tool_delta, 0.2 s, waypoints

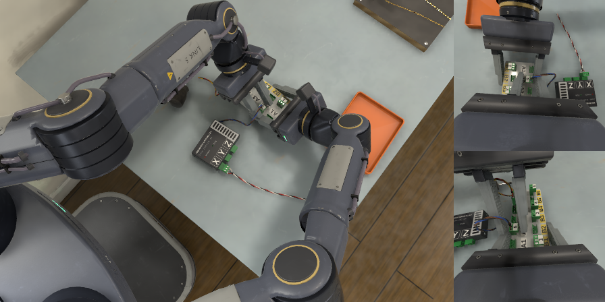R 91 845 312, -61 59 52, 65 0 76, 70. L 76 811 292, 44 82 -37, -65 0 -76, 25. Camera 863, 0 97 23, 100 0 0

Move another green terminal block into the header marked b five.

R494500504500498500490 L500499502500500500475
